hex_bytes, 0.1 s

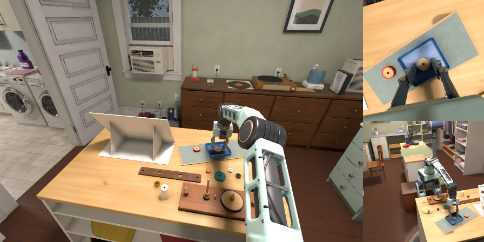R 215 639 757, 2 98 22, 99 1 -11, 50. Base. Camera 684, 0 52 85, 100 0 0

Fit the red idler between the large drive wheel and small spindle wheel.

8187937708067FF7E49D4800800800
